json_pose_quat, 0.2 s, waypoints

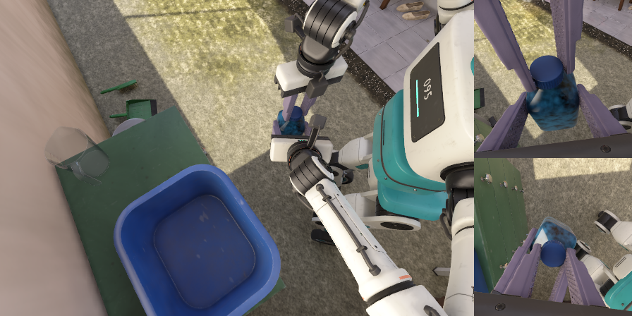R 401 51 230, 0 0 -100, -85 -52 0, 37. L 400 57 169, 14 -75 -65, -98 -18 0, 71. Camera 458 410 767, 10 -35 -93, -97 -23 -1
{"right": {"position": [0.401, 0.051, 0.230], "rotation": [0.000, 0.872, -0.490, -0.001], "gripper": 0.037}, "left": {"position": [0.400, 0.057, 0.169], "rotation": [0.267, 0.698, -0.581, 0.324], "gripper": 0.071}}

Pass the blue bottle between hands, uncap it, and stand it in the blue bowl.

{"right": {"rotation": [0.000, 0.964, -0.265, 0.000], "gripper": 0.000}, "left": {"rotation": [0.268, 0.695, -0.584, 0.324], "gripper": 0.061}}
